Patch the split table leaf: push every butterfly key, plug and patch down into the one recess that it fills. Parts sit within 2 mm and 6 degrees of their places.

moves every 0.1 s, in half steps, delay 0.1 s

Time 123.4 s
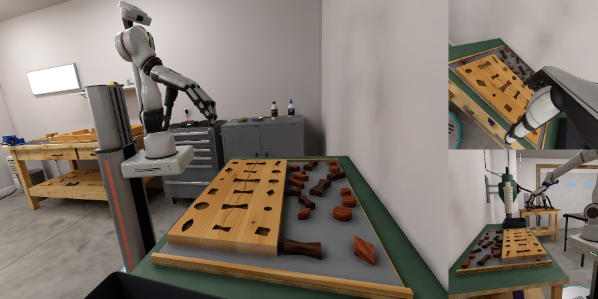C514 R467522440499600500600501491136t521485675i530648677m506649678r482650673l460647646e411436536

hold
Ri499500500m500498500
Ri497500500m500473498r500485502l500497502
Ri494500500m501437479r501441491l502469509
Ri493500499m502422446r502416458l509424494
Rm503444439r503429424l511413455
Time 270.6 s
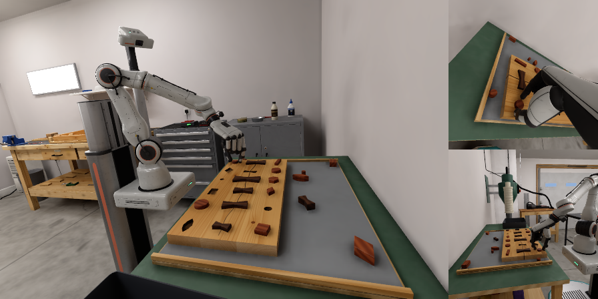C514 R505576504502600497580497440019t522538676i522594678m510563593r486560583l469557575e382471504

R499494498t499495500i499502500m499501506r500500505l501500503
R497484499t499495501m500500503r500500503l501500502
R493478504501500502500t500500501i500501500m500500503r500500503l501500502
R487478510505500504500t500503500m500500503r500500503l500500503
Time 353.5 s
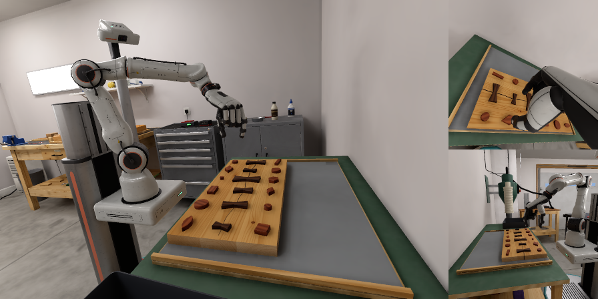C514 R505543486501600498581498441045t521521677i521612678m509562605r486557594l469555584e376471474

R516500500
hold
hold
hold
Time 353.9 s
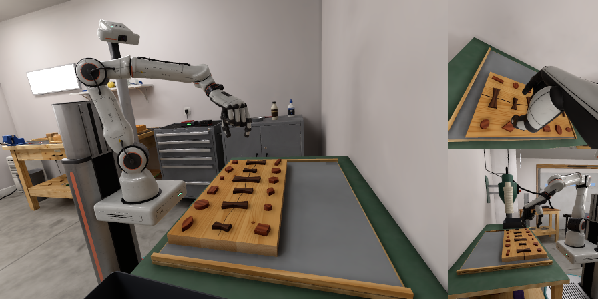C514 R510543486504600496581495441045t521521677i521612678m509562605r486557594l469555584e379470475

hold
hold
R499498498
hold
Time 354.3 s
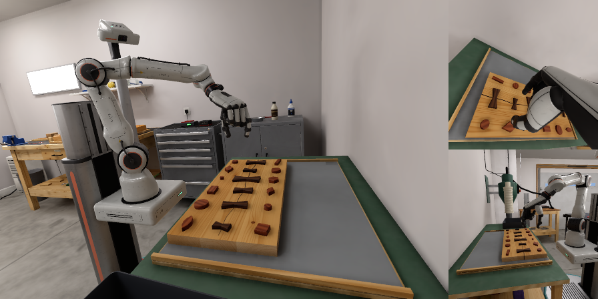C514 R510543486504600496581495441045t521521677i521612678m509562605r486557594l469555584e379470475

hold
hold
hold
hold
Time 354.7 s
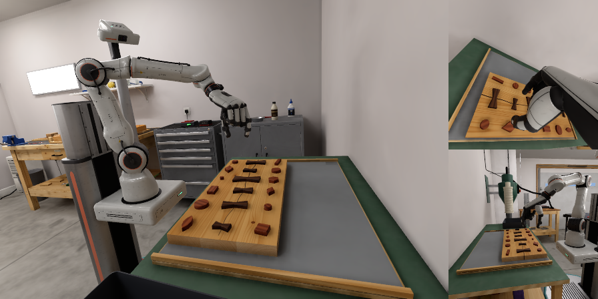C514 R510543486504600496581495441045t521521677i521612678m509562605r486557594l469555584e379470475

done
